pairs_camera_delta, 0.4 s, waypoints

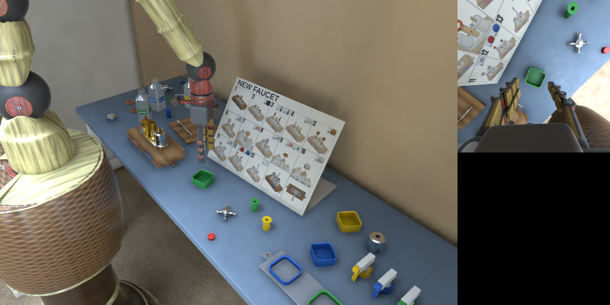R -76 -5 1172, 0 81 59, -18 58 -80, 64. Base. Camera 809, 0 -81 -59

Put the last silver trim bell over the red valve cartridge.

position x=+1 y=+1 z=+0 rotation rx=+0.1 ry=-0.1 rz=+0.1 | base forward=-1 left=-92 turn_left=+0.0
